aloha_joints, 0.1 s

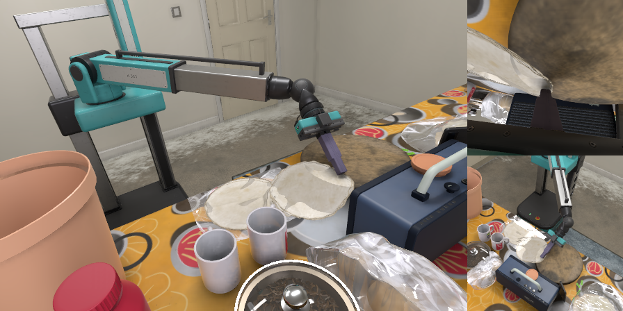R joints -40 83 308 -46 -56 -112, 882 491 801, 76 -14 -64, 18 98 0, 0. Torso joints 552. Camera 1330 -21 1246, -79 35 -50, 47 87 -12
[-0.699, 1.449, 0.308, -0.803, -0.970, -1.961, 0.00, 0.552]

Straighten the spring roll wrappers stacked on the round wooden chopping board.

[-0.701, 1.446, 0.317, -0.794, -0.969, -1.963, 0.01, 0.551]
